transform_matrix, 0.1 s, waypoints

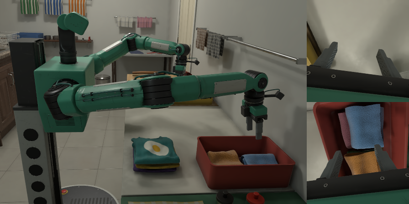R 810 -343 173, 18 0 -98, 0 -100 0, 65. L 630 241 185, -3 -14 -99, -34 -93 14, 80. Base. Camera 315 -1192 610, 11 93 -34, 99 -10 3
right matrix: 0.984 0.003 0.177 0.810 0.002 -1.000 0.005 -0.343 0.177 -0.004 -0.984 0.173; gripper: 0.065
left matrix: 0.940 -0.339 -0.034 0.630 -0.340 -0.931 -0.135 0.241 0.014 0.139 -0.990 0.185; gripper: 0.080
base: 0.000 0.000 0.000

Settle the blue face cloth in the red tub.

right matrix: 0.988 -0.006 0.154 0.840 -0.007 -1.000 0.006 -0.339 0.154 -0.007 -0.988 0.122; gripper: 0.054
left matrix: 0.945 -0.325 -0.037 0.630 -0.327 -0.935 -0.134 0.241 0.009 0.139 -0.990 0.185
